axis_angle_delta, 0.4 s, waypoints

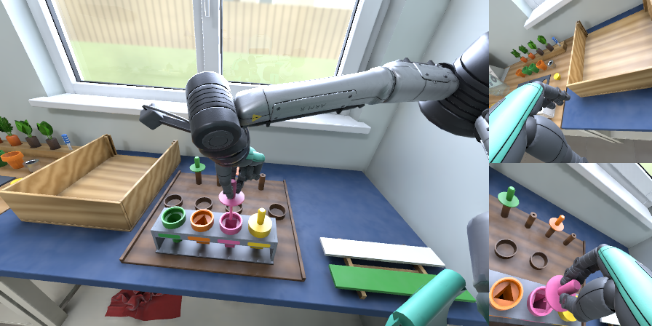R 420 -155 203, 1 0 -100, 72 -70 1, 7, tips 15 36 124, 24 59 125, 6 57 125, -10 43 56, -22 42 50. L 505 316 260, 0 0 -100, -100 0 0, 96, tips 15 12 123, 21 -106 124, 4 -106 125, -13 -107 122, -28 -104 102. Base. Head -25 24. Camera 147 -39 453, 76 -39 -52, -42 -90 6

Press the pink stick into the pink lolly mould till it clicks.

right position: -0.2 0.0 -5.1; rotation: -0.02 -1.00 0.00 2.1; gripper: 0.0; thumb: 0.1 1.6 -0.6; index: -0.2 -1.0 -0.3; middle: 0.1 -0.6 -0.2; ring: 0.0 -0.1 0.0; little: 0.1 0.0 0.1
left position: 0.0 0.0 0.0
base: 0.0 0.0 0.0
head: 0.1 0.1
